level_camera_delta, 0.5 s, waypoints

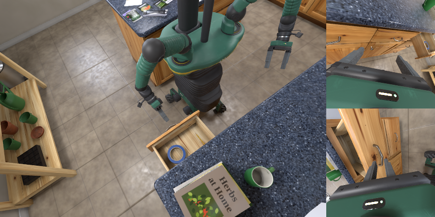R -103 908 368, 47 69 -55, -38 72 58, 25. L 587 827 645, -15 67 -72, -94 -32 -10, 110. Base. Camera 1006, -12 89 43, 99 13 0

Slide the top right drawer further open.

R526547466 L500500500 B500500500
